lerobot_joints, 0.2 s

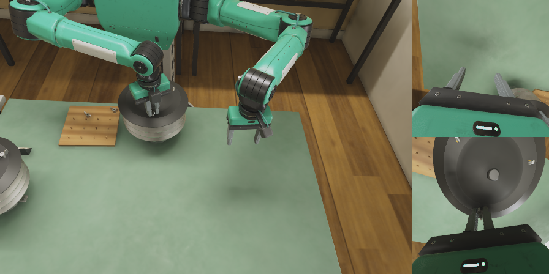R joints 105 -2 -95 76 -73 88 -138, 556 148 207, -1 1 -100, -58 81 1, 13. L joints 110 54 -100 78 -81 98 -144, 654 437 243, 0 1 -100, 22 -98 -1, 70. Torso joints 556. Camera 1215 336 945, -62 -1 -79, -11 99 8
{"right_j1.pos": 105.4, "right_j2.pos": -2.4, "right_j3.pos": -94.7, "right_j4.pos": 75.9, "right_j5.pos": -73.2, "right_j6.pos": 88.2, "right_j7.pos": -138.0, "right_grip.pos": 12, "left_j1.pos": 109.6, "left_j2.pos": 54.3, "left_j3.pos": -99.6, "left_j4.pos": 78.4, "left_j5.pos": -80.8, "left_j6.pos": 98.5, "left_j7.pos": -143.7, "left_grip.pos": 64, "t1.pos": 556.2}

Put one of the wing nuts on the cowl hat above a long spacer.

{"right_j1.pos": 104.9, "right_j2.pos": -2.3, "right_j3.pos": -95.0, "right_j4.pos": 76.2, "right_j5.pos": -73.6, "right_j6.pos": 87.7, "right_j7.pos": -137.9, "right_grip.pos": 0, "left_j1.pos": 109.6, "left_j2.pos": 54.3, "left_j3.pos": -99.6, "left_j4.pos": 78.5, "left_j5.pos": -80.8, "left_j6.pos": 98.5, "left_j7.pos": -143.7, "left_grip.pos": 64, "t1.pos": 556.2}
